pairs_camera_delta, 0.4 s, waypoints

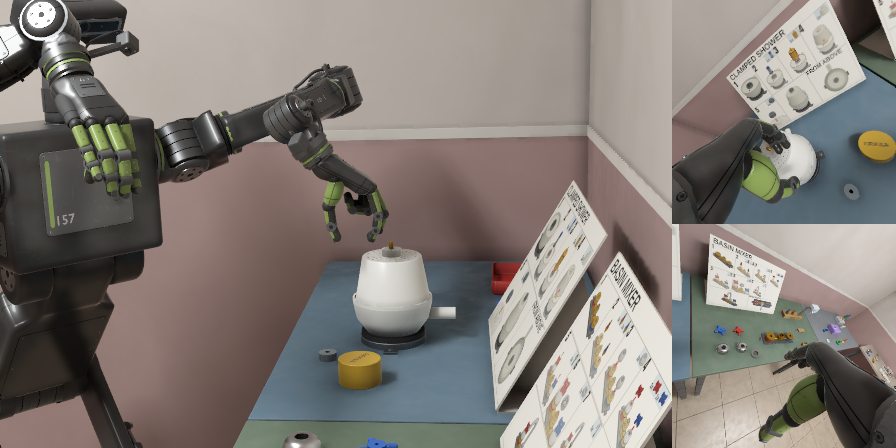R -291 -56 1282, 4 98 22, 63 15 -76, 96, tips 15 -12 123, 21 106 124, 4 106 125, -13 107 122, -28 104 102. L 31 16 1674, 3 97 22, -100 3 -1, 43, tips 15 -18 124, 24 -76 125, 6 -76 126, -10 -40 66, -21 -39 59. Base. Camera 586, -4 -98 -22

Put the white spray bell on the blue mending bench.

R: position x=+2 y=-1 z=+2 rotation rx=-0.1 ry=+0.0 rz=+0.0 | L: position x=+59 y=-11 z=+47 rotation rx=+0.8 ry=+24.3 rz=+4.9 grip=-1 thumb thumb_x=+0 thumb_y=+0 thumb_z=+0 index index_x=+0 index_y=+1 index_z=+0 middle middle_x=+0 middle_y=+0 middle_z=+0 ring ring_x=+0 ring_y=+0 ring_z=+0 little little_x=+1 little_y=+0 little_z=-1 | base forward=+0 left=+0 turn_left=+0.0
